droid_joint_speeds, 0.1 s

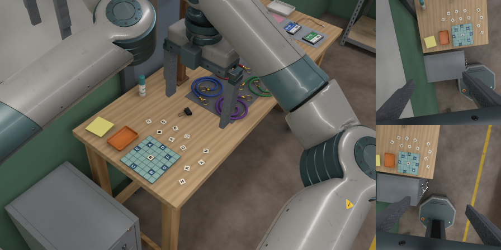R joints 96 4 -66 86 95 -115 85, 563 64 486, 0 0 -100, 0 -100 0, 128. L joints 104 -13 74 97 74 106 93, 532 494 496, 0 0 -100, 0 -100 0, 111. Torso joints 829. Camera 121 -224 989, 56 39 -73, 62 -78 6

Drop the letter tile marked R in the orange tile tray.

[0.12, 0.25, -0.18, 0.17, 0.21, 0.16, -0.03, 0.00, -0.16, -0.12, 0.18, -0.16, 0.25, -0.44, 0.52, 0.30, -0.003]
